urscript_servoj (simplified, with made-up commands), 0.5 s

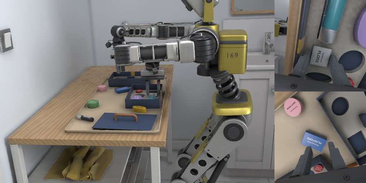R joints 85 37 -80 87 -94 97 -116, 500 -180 116, 0 0 -100, -25 -97 0, 34. L joints 86 3 -99 106 -97 82 20, 300 -62 34, 0 1 -100, 99 12 0, 41. Torso joints 355. Base. Camera -18 1411 534, 25 -92 -31, -97 -25 -5
right: servoj([1.4893, 0.6412, -1.3964, 1.5170, -1.6451, 1.6959, -2.0188])
right: rq_move(176)
left: servoj([1.5009, 0.0510, -1.7322, 1.8472, -1.6853, 1.4392, 0.3576])
left: rq_move(160)
set_torso([0.355])
set_base([0.000, 0.000, 0.0000])

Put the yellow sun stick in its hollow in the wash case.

right: servoj([1.4895, 0.6389, -1.3965, 1.5194, -1.6450, 1.6963, -2.0142])
left: servoj([1.6165, 0.2904, -1.6149, 1.9262, -1.5394, 1.5296, 0.0534])
set_base([0.000, 0.000, 0.0003])
